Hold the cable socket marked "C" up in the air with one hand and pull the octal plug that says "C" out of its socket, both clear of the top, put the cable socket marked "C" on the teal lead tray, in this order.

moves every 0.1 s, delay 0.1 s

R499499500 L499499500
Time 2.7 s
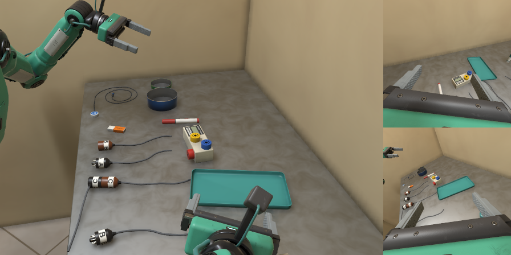C533 R515609355514536592597515479110e430639290 L461594520592534481475514404110e345636556

R496496502
R492490505
R484482512499499499500
R476476520498498498500
R468479527496494495500
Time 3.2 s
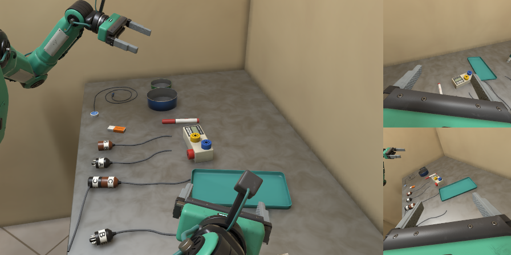C533 R511604358514537592597515480110e430638290 L461594520592534481475514404110e345636556

R464489530493490493496
R465501530491488491500
R469509527490487490495
R472513524490486490500
R473513523490487490494e507501508
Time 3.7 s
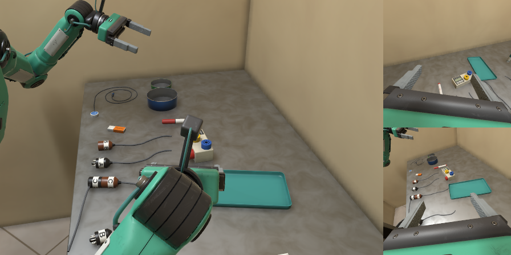C533 R494603373503549587600498497101e431637290 L461594520592534481475514404110e345636557

R473514523490487490500e507501509
R473514523489487490494e508500509
R473514522489487490500
R473514522490487491495
R474514522490487491500
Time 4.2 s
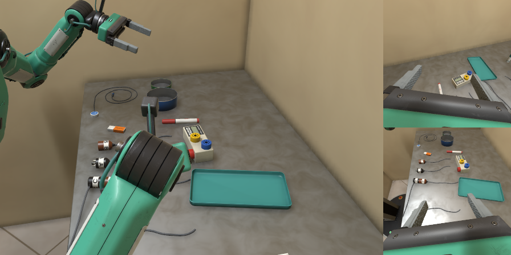C533 R481610385494565576596482522084e435637294 L461594520592534481475514404110e345636556

R474513521490487490494
R474513521490487490500
R474514522489487490494
R474513522489487490500e517491513
R474513522490487490495e518485509
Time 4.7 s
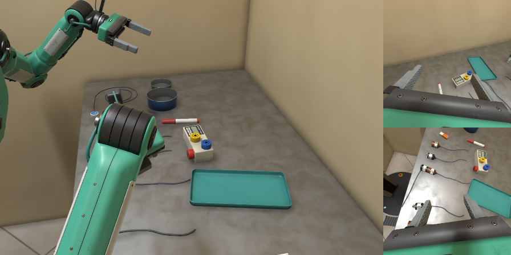C533 R467618397490579560583473548072e441635300 L461594520592534481475514404110e345636556

R475513521490487491500e518486512
R475513521490487491494e520481514
R475513521490487490500e520482517
R475513521490487490495e521484522
R475512521490487490500e523478524
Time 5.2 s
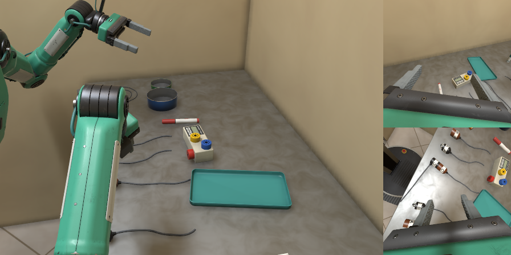C533 R455625409493590542564471571056e451627307 L461594521592534481475514404110e345636556

R476512521490487490494e524473525
R476512521490487490500e524471529
R476512521490487491500e522473535
R476512521490487491500e521470539
R476512521490487490500e520469541
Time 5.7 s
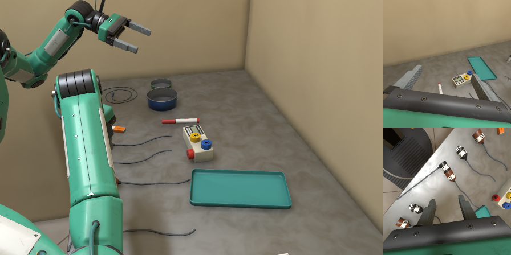C533 R442632421502597524540477589050e463614322 L461594521592534481475514404110e345636557

R476513522490487490500e518468545
R477513522490487491500e513468551
R478515522490487491500e509469553
R478518521491487490500e505469554
R481524520491488491500e500481552
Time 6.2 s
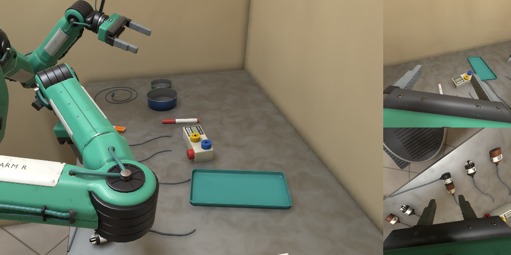C533 R431640433516598508515490598050e471597348 L461594521592534481475514404110e345636557

R485530519491489492500e495497549
R492529514494492494500e495508532
R498523506
R501513500500499499500
R500506498
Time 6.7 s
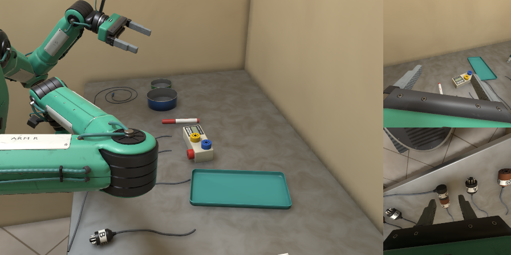C533 R427654440526597500501500600050e470594368 L461595521592534481475514404110e345636557

hold
hold
hold
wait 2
R499498498
hold
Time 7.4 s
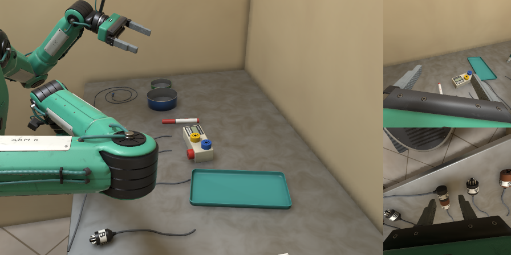C533 R427655440526597500500500600050e470595367 L461594521592534481475514404110e345636557

hold
R500500498
R503504496
R506509494
R510516492
R512520491
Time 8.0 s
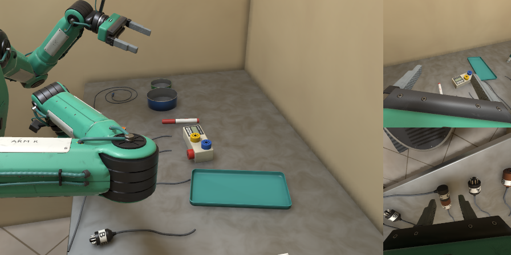C533 R428656439526597500500500600050e470596365 L461594521592534481475514404110e345636557

R511522493
R508521496
R505518498
R503514499
R502509499
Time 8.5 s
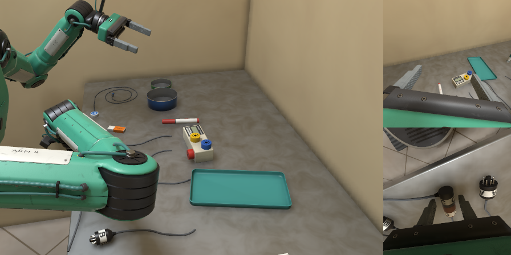C533 R433667436526597500500500600050e470600360 L461594521592534481475514404110e345636557

R501506499
hold
hold
hold
R499499500500500500460
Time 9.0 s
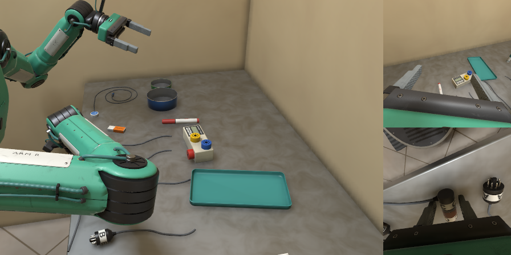C533 R434670436526597500500500600050e470602359 L461594521592534481475514404110e345636557

R499499499500500500460
R499499499500500500464
hold
hold
hold
R499492500 L499500497499500502491
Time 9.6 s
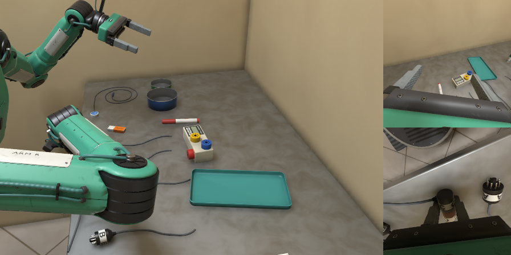C533 R434670436526597500500500600031e470602360 L461594521592534481475514404110e345636557

R498483500 L499501494497501504466
R498469500 L499502490493502507500
R497458500 L499504487490503510467
R497450502501500500500 L499504485489503513500
R498449504502500500500 L499505484488503514500
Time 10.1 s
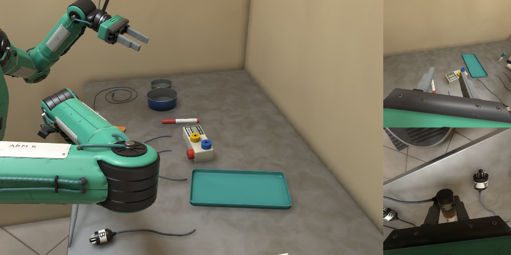C533 R433656437526597500500500600031e471595360 L461596517587542474472500404049e347632559

R505450510506500500500 L499504483487504514500
R511452516511500500500e502483490 L499505482487504514500
R517460521516501500500e502493483 L499505482487504514500
R520468523519501500500 L499505482487504515500
R522475524520501500500 L499504482487504515500
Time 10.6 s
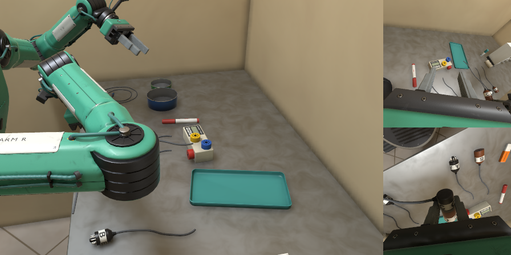C533 R438633445526595517501482598031e472585357 L461599508572555458469471409049e352622565

R523481524520501499500 L498504481487504514500
R523482525521501499500 L498504481487504514500
R523483524521501500500 L499504482487504514500
R522483523520501500500 L499504481487504515500
R521484521518501500500 L499504480487504515500
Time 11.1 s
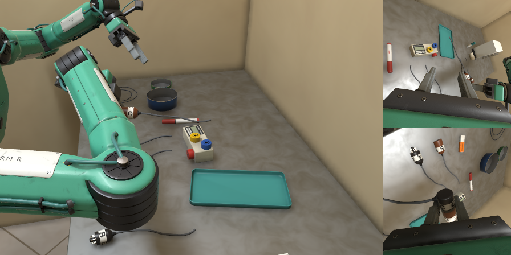C533 R452622459526581552503446584031e472592346 L461602498551560438476440423049e358610570

R516488516514501499500 L499504480487504514500
R510492510510500499500 L499505479487504514500
R504495504 L499505478487504514500
L500505476487504514500
L501508472487503514500e526526487
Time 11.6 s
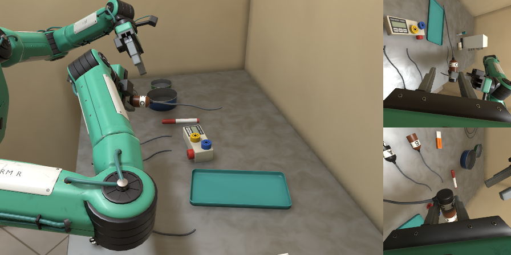C533 R457619464527573563503434575031e471596343 L461605488533555423488421439049e366614568

L503509470488503513500
L503509474493502508500
L503508481497501503500
L501505489
L499500495
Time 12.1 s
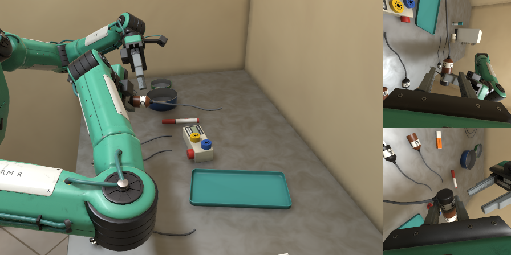C533 R457619464527573563503434575031e471596343 L463610476522547415499413451049e377624563

hold
L499499499
R499499499
hold
R498499500
L498498498
hold
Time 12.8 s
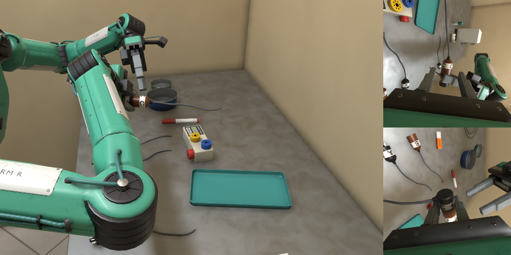C533 R457619465527573563503434575031e471596343 L463610476522547415499413451049e377625562

hold
hold
L500503492
L501507484500499500500
L502511477
L504513474500499500500
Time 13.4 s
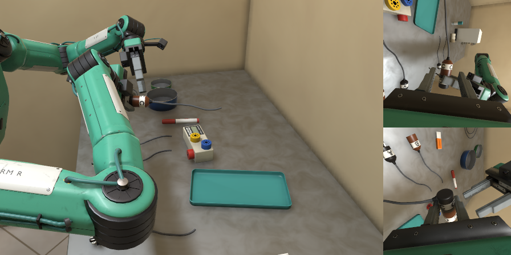C533 R457619465527573563503434575031e471596344 L463612473523547415499413451049e378626561

L504513475500499500500
L504510479
L503506486
L501503491
hold
